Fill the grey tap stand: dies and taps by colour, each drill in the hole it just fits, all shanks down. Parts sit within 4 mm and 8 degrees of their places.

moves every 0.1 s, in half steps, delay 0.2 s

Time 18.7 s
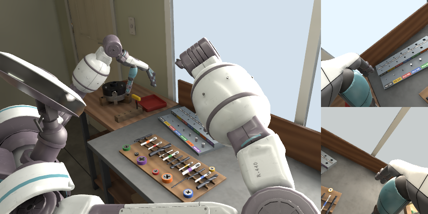C526 R544613457500600499587500550119t521486652i530630654m506630655e541596336 L469638601501600500413501450119t521513652i530370654m506370654e366664578

hold
R500496500 L500496500
R499486499e506506509 L500486500e493482501
R499474499e507504513 L499474499e489466500
R499464499e507492513 L499460499e487454498
R499454499e503478511 L499454499e490448498
R499446499e501472513 L499446501e493442501
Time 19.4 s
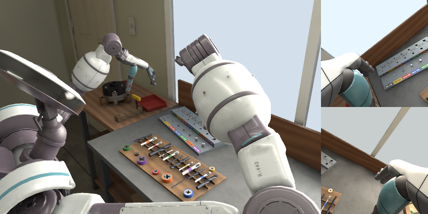C526 R544609457500600500587500550119t521486652i530630654m506630655e542596338 L469634601501600501413501450119t521513652i530370654m506370654e365658578

R500444500e501470513 L499444501501500499500e497446500
R501448501e500468511 L500446500e497448500
R501452501501500499500e498466507 L501452499e499452499
R500454500e497464503 L500456500e499452499
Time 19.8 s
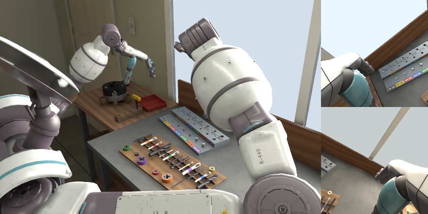C526 R544598457500600500587500550119t521486652i530630654m506630655e542590340 L469623601501600501413502450119t521513652i530370654m506370654e364646578

R499454499e497462503 L500456500e499454499
R499458499e499464504 L500456500e496454499
R500458500e499464504 L500456500e497454497
R500452500e497460506 L500452500e499450499
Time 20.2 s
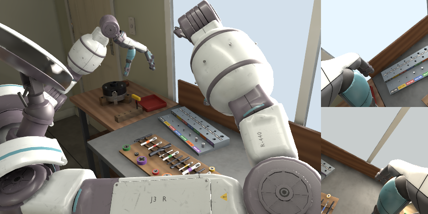C526 R544587457501600500587499550119t521486652i530630654m506630655e542582341 L469612601501600501413502450119t521513652i530370654m506370654e364636578

R500450500e496458504 L500450500e499450499
R500454500e496460504 L500452500e497452497
R500454500e494458503 L500454500e496452496
R500452500e494456503 L500452500e496450496
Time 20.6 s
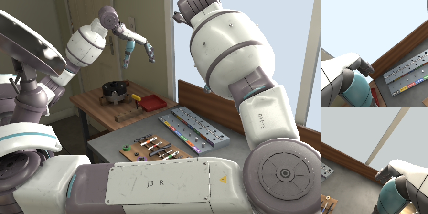C526 R544578457501600500587499550119t521486652i530630654m506630655e541574341 L469604601501600501413502450119t521513652i530370654m506370654e364626577

R500454500e493456501 L500454500e494448497
R500458500e493460501 L500458500e494452497
R500462500e494464503 L500462500e496458496
R501468501e493468501 L501470501e493460493
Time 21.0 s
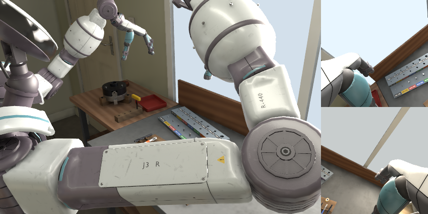C526 R544569457501600500587499550119t521486652i530630654m506630655e540566342 L469594601501600501413502450119t521513652i530370654m506370654e363616576

R504482501e493474498 L501482501e489464491
R504496501499500501500e496490499 L501496501499500501500e492480494
R503506500 L500504500
hold
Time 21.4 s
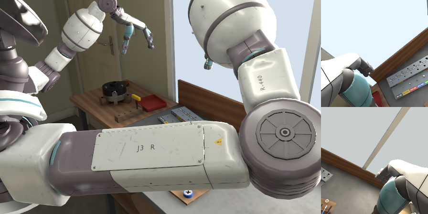C526 R544563457501600500587499550119t521486652i530630654m506630655e539561341 L469589601501600501413502450119t521513652i530370654m506370654e361609575

hold
L500494500
hold
B499501498
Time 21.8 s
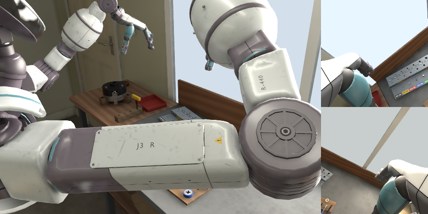C526 R545565457500600499587500550119t521486652i530630654m506630655e539561342 L470590601501600500413501450119t521513652i530370654m506370654e361609575

B497504494
B495508489
B492512483
B489515478
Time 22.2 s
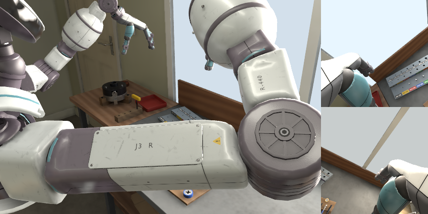C526 R544565455500600499587500549119t521486652i530630654m506630655e536561340 L471590600501600501412501452119t521513652i530370654m506370654e362609576

B487519472
B485523467
B482526462
B480529458
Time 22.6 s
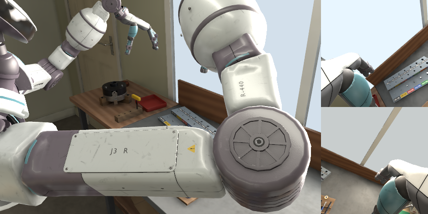C526 R540564449500600499590500543119t521486652i530630654m506630655e523561333 L476589598501600501410501457119t521513652i530370654m506370654e367609581

B479531454
B478534451
R499498502 B476537448
B475539445
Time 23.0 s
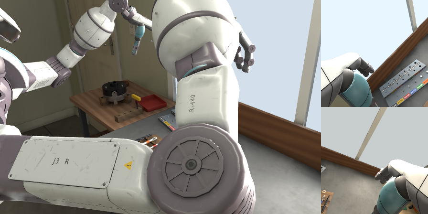C526 R531564436500600500595500532119t521486652i530630654m506630655e499561322 L486589592501600500405501469119t521513652i530370654m506370654e376609589

B474540442
B473541440
B473542439
B473543438
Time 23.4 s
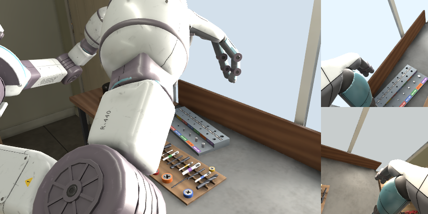C526 R515564420500600500599500514119t521486652i530630654m506630655e467561314 L499589581501600500401501486119t521513652i530370654m506370654e389609597

B473543438
B472543438
B472543439
B473542441
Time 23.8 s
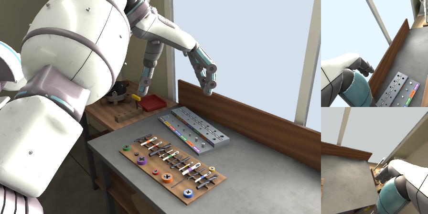C526 R499564408500600500600500499119t521486652i530630654m506630655e431561311 L508589570501600500400501502119t521513652i530370654m506370654e404609603

B474540443
B476538445
B477536448
B478534451
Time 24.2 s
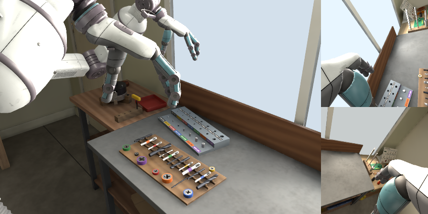C526 R480564399500600500598500482119t521486652i530630654m506630655e398561315 L516589557501600500402501518119t521513652i530370654m506370654e419609607

B479531455
B481528458
B483525463
B485522468
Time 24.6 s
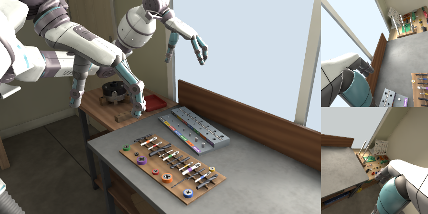C526 R464564393500600500595500469119t521486652i530630654m506630655e372561321 L522589545501600500405501532119t521513652i530370654m506370654e432609608

B487519473
B490515478
B492511484
B495507490
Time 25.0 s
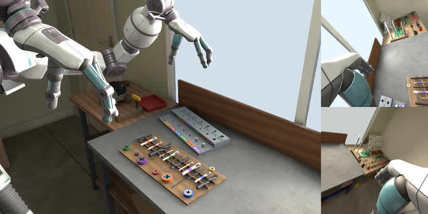C526 R454564391500600500592500461119t521486652i530630654m506630655e356561326 L524589537501600500408501540119t521513652i530370654m506370654e439609608

B497503495
hold
hold
hold
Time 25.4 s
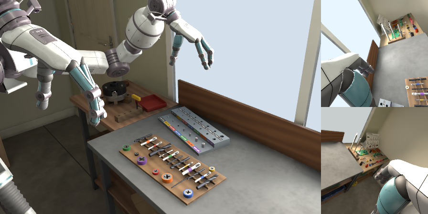C526 R450564390500600500591500458119t521486652i530630654m506630655e353561328 L524589534501600500409501542119t521513652i530370654m506370654e441609608

hold
hold
E505498
E526490
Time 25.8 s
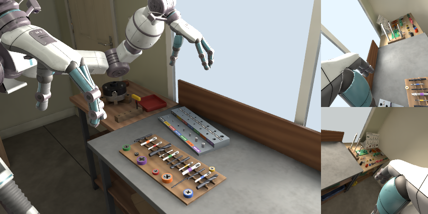C526 R450564390500600500591500458119t521486652i530630654m506630655e353561328 L524589534501600500409501542119t521513652i530370654m506370654e441609608

E559478
E591466
E611459
E611459
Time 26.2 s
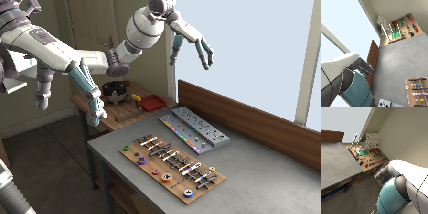C526 R450564390500600500591500458119t521486652i530630654m506630655e353561328 L524589534501600500409501542119t521513652i530370654m506370654e441609608

E590467
hold
hold
hold
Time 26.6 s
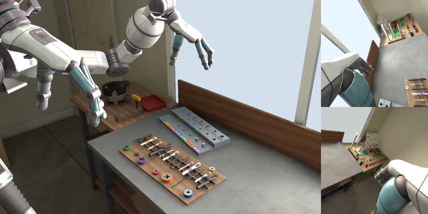C526 R450564390500600500591500458119t521486652i530630654m506630655e353561328 L524589534501600500409501542119t521513652i530370654m506370654e441609608

hold
hold
hold
hold
hold
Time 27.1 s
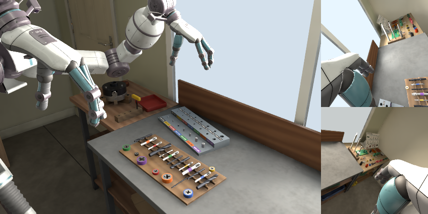C526 R450564390500600500591500458119t521486652i530630654m506630655e353561328 L524589534501600500409501542119t521513652i530370654m506370654e441609608

Li498500500m500512500
Li495500500m500542491
Li493500499m501568464
Li494500499m502561445
Lm502534453
Lm500510472
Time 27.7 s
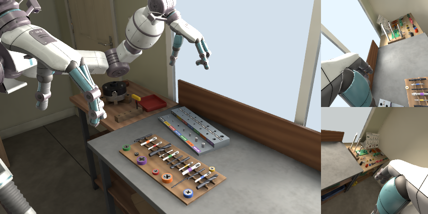C526 R450564390500600500591500458119t521486652i530630654m506630655e353561328 L524589534501600500409501542087t521514652i523371653m507441612e441609608

Lm501502490
Lm500500494
Lt500499500i499507502m501500497
R503504517501496498500 L493510501495494506500t500496501i499512502
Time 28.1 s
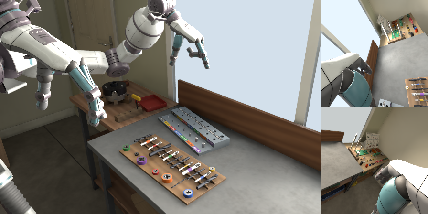C526 R450564390500600500591500458119t521486652i530630654m506630655e353561328 L524589534501600500409501542085t521514652i522371653m508446594e441609608

R506510541502490496500 L486524502489488517500t500493502i500514502
R512518571504484493500 L478542505481480529500t500490501i500513500
R515524590503478490500 L472552506477474538500t500489501i500511500e474500530
R518528603504476488500 L464566509473468545500t500489500i500511499e462502541
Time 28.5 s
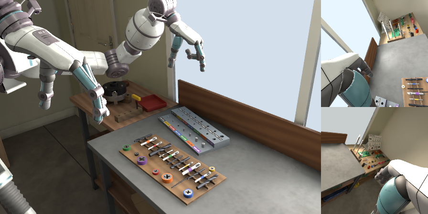C526 R451566397502600501593498464119t521486652i530630654m506630655e356562329 L521594534491599492407494535071t522507654i522386655m509446593e439612608

R516526606505474489500 L456574512472466548500t500490499i500510493e453518541
R514528603505474489500 L448582510472466547500t500490500i502511488e446524542
R515528592505476489500 L445584506476468544500t500491499i503510484e440524544
R514528585504478491500 L444584506480470539500t500491495i503509487e443542530
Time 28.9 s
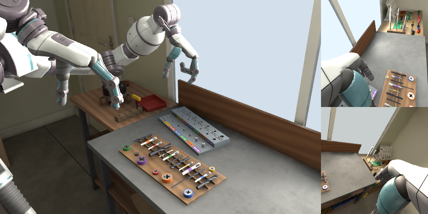C526 R455571419509599504598492481119t521486652i530630654m506630655e364566333 L511608535465588468407469517050t522494653i522401648m509446593e430614617

R513532582504480491500 L440590504486474533500t501489486i502509492e443562516
R515534583504480491500 L438592503491478527500t502489482i501509497e439564514
R514540585505478489500 L434596503497482519500t502491484e433558518
R515544588505476489500 L428596502503486513500t501491492i500504500e429552518
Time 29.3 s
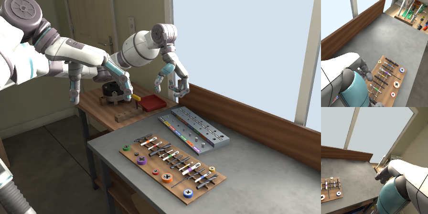C526 R458578436515599509599486495119t521486652i530630654m506630655e372571337 L499626535453574451414449505030t523480642i525413635m509446593e418625622

R512554589505476489500 L422600499511492501500t500491497i500502500e424550518
R514560589505474489500 L419602498519498489500t500499502i501502500e419544520
R514576580505474489500 L418608495527504478500t500496500i501509497m500500497e413538522
R514586572506474487500 L417606492535508466500t500504499i500501500m499500500e409530522
